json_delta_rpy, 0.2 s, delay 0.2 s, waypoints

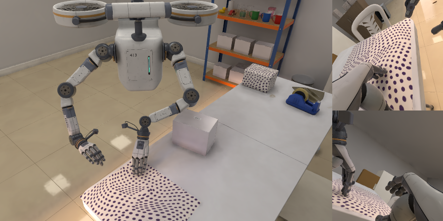R 446 -203 804, 62 58 -52, 49 23 84, 60, tips 15 10 125, 21 84 126, 4 84 126, -12 85 122, -28 87 109. L 430 -27 755, -1 1 -100, -96 28 1, 96, tips 15 12 123, 21 -106 124, 4 -106 125, -12 -106 122, -28 -104 103. Camera 1320 13 1694, -82 9 -57, 9 100 2

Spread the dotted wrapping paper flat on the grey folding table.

{"right": {"position": {"x": 0.8, "y": -0.2, "z": 0.3}, "rotation": {"roll": 0.0, "pitch": 0.6, "yaw": -0.2}, "thumb": {"thumb_x": 0.1, "thumb_y": 0.0, "thumb_z": -0.1}, "index": {"index_x": 0.0, "index_y": -0.4, "index_z": 0.0}, "middle": {"middle_x": 0.0, "middle_y": -0.2, "middle_z": 0.0}, "ring": {"ring_x": -0.1, "ring_y": 0.0, "ring_z": 0.0}, "little": {"little_x": 0.0, "little_y": 0.9, "little_z": 0.6}}, "left": {"position": {"x": 3.5, "y": -1.3, "z": -0.8}, "rotation": {"roll": 0.1, "pitch": 0.2, "yaw": 0.0}, "grip": 0.96, "thumb": {"thumb_x": 0.1, "thumb_y": -8.8, "thumb_z": 1.9}, "index": {"index_x": 0.0, "index_y": 3.0, "index_z": 1.0}, "middle": {"middle_x": 0.0, "middle_y": 3.0, "middle_z": 0.0}, "ring": {"ring_x": 0.0, "ring_y": 6.0, "ring_z": 0.0}, "little": {"little_x": 0.1, "little_y": 4.1, "little_z": 2.6}}}
